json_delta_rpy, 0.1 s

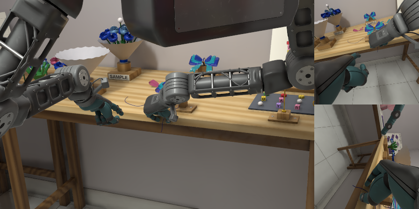R 449 -112 793, 42 -51 -75, 77 64 0, 11, tips 15 28 125, 15 65 125, 7 44 74, -10 40 66. L 358 96 833, -24 -19 -95, -81 57 9, 0, tips 30 -82 89, 28 -146 94, 5 -41 64, -10 -38 59. Base. Camera -772 504 1348, 84 -41 -34, -46 -89 -6

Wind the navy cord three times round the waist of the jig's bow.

{"right": {"grip": 0.10, "thumb": {"thumb_x": 0.1, "thumb_y": 3.6, "thumb_z": 0.0}, "index": {"index_x": 0.6, "index_y": -2.7, "index_z": 0.0}}, "left": {"grip": 0.01}}
